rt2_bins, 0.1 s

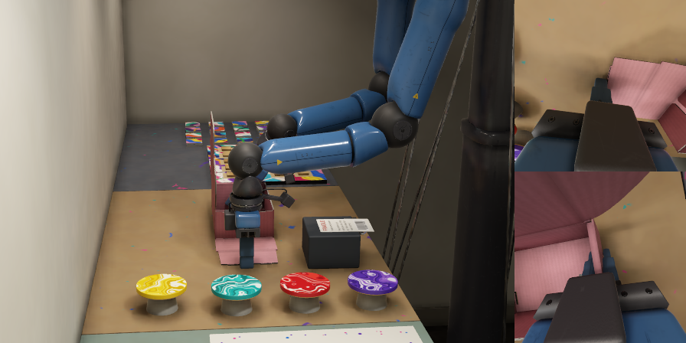R 500 -105 24, 56 -2 -83, -3 -100 0, 13. L 497 254 12, 0 0 -100, -2 -100 0, 0. Base. Camera 652 1876 717, -10 -95 -30, -99 11 0

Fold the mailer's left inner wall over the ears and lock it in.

0 128 128 128 128 128 128 243 128 127 128 128 128 128 255 128 128 128
